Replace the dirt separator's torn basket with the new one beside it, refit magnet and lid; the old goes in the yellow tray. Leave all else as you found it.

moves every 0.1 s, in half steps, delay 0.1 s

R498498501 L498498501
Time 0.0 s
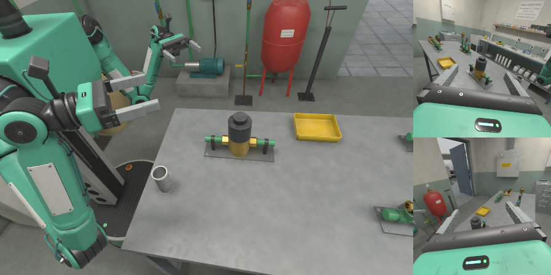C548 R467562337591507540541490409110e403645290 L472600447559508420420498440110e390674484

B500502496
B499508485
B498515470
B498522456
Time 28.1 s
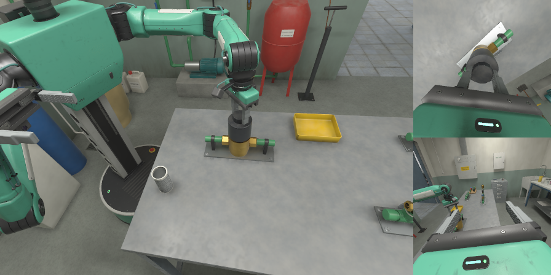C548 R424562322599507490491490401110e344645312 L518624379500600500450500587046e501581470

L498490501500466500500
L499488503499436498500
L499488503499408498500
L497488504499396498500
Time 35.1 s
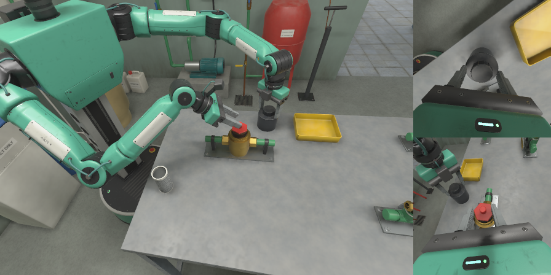C548 R517629379576564508511500401042e399637343 L551650413500600500563500422072e502590491

R509514500
R504508500
hold
hold
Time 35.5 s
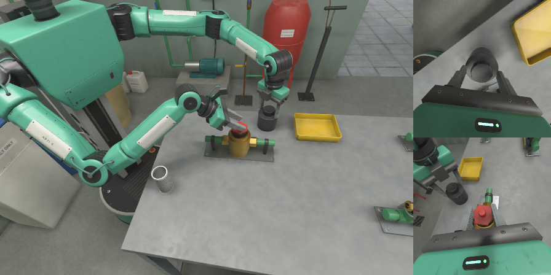C548 R519633379577564508511500401042e399637344 L551650412500600500563500422072e502590491

R497498499500500500467
hold
hold
hold
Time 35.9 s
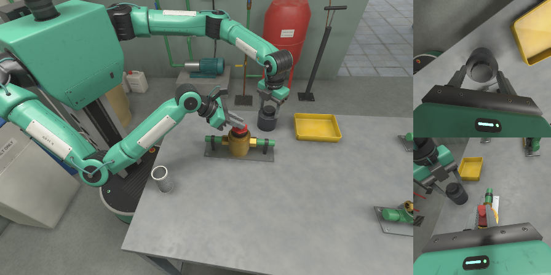C548 R519633379576564508511500401017e399637345 L551650413500600500563500422072e502590491

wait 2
R497486499 L497492499498504496500
R497472499 L497482499497508495500
R496448502 L497468499494516492500
R496430500 L497458495492524489500
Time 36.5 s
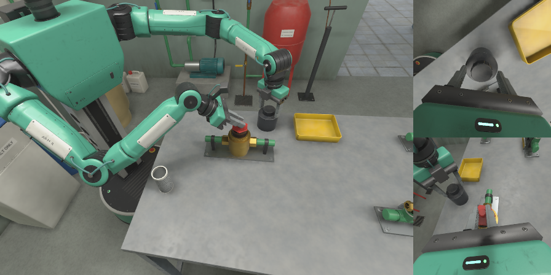C548 R520630379576564508511500401017e400636344 L551648413501600499561498420072e502590492

R495416498 L494454494491528487500
R493414495 L491454491490530485500
R488422482500502500500e520466494 L487456489491534482500
R483436464500506500500 L484458486492534481504
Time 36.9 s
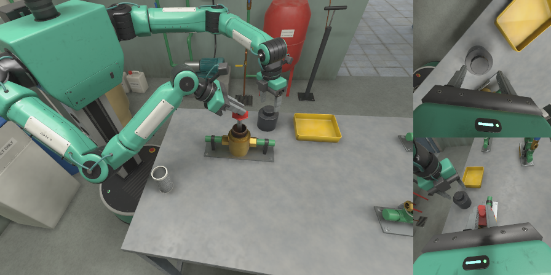C548 R519614379576564508511500401017e405628342 L551640411510599491543487411072e502587498

R475458441502510499500 L477464483492532481500
R465474419502514499500 L474470482491532480500
R459490406500516500500 L470476478493532479500
R458496400499518498500 L464478476496530480500e498494513
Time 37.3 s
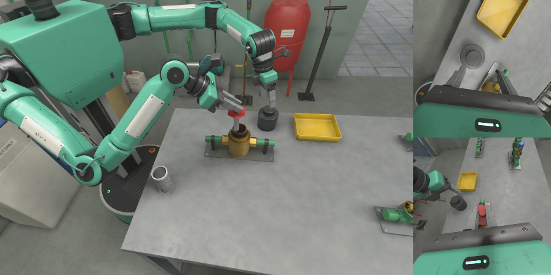C548 R515605367577564503504500400017e404625337 L547632408521596481517477404076e501585504

R458498400499518498500e461512462 L461484473496530480500e498494510
R457498398500518500500e461510462 L458490473497530477500
R458500400500518500500e463506461 L454494473497530477500
R459498397500518500500e461504462 L452492469498530476500
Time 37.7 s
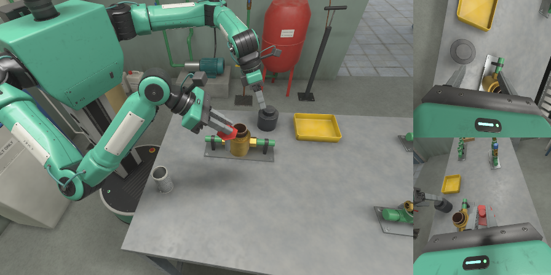C548 R506605345577564493491500400017e395627327 L539629402531591473490474404076e500584507

R457498398500518500500 L451494467500528475500
R455498399500518500500 L451494467499528473500
R456498401500518500500 L450496470499528473500
R459498402500516500500 L450494470501528472500
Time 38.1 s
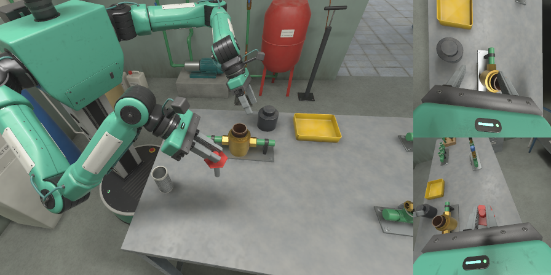C548 R498605323575564483478500402017e386628319 L529628395541584464465478409076e500584507

R461498410500516500500e467500477 L450494470504526473500
R466498423500514500500 L452496469504524473500
R475498445499510498500 L455496472502522474500
R485496467499506498500 L461496478501518477500e503502480
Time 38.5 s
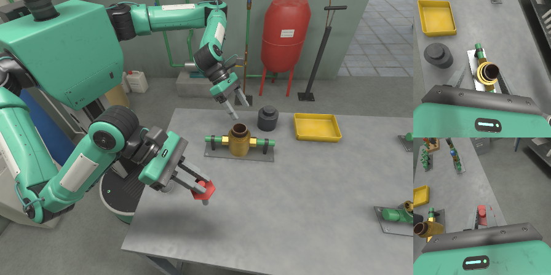C548 R490605304572564475467500406017e378628313 L519627389550575457445489417076e501585504

R492496489 L474494485502514483500e503496485
L481496490503510489500
R498498501 L487498493502504495500
L494496497500502496500
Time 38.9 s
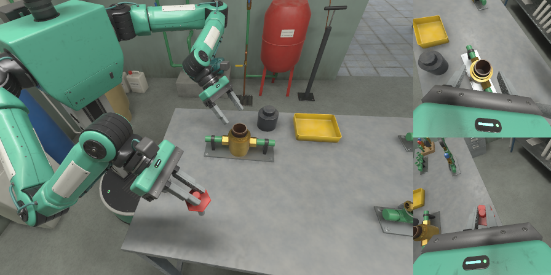C548 R488605299572564473464500407017e376628312 L513627385554569452435499424076e501585501

L496498500
hold
hold
hold
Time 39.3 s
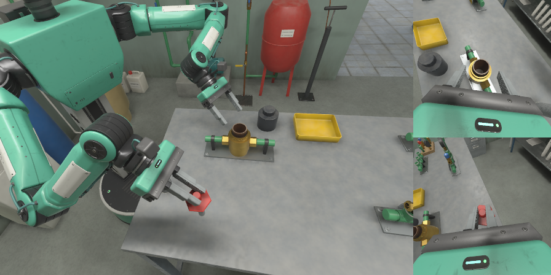C548 R488605299572564473464500407017e376628312 L512627384555568452434500425076e501585501

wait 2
R497498504 L499498503
hold
L498498501
R498496501
hold
L500500500
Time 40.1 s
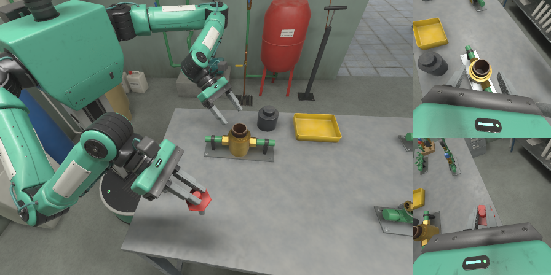C548 R488605299572564473464500407017e376628312 L513627384555568452434500425076e501585501

L504508495
L510518490
L517530482
L523540476
